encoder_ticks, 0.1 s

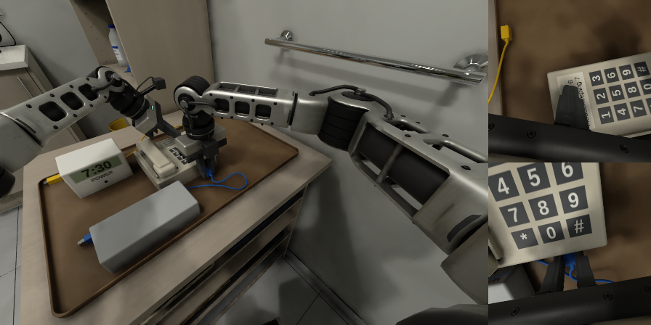R joints 84 15 -84 74 -97 92 -146, 505 -40 31, 1 0 -100, 43 -90 0, 16. L joints 86 8 -81 33 -72 69 -70, 649 28 70, 17 -55 -82, -98 -5 -16, 0. Torso joints 284. Base. Camera 118 -25 386, 72 -22 -66, -30 -95 0
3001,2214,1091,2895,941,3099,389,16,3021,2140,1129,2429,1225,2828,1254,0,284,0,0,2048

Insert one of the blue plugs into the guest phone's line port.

3001,2211,1091,2886,943,3101,383,0,3012,2124,1125,2401,1221,2826,1239,0,284,0,0,2048
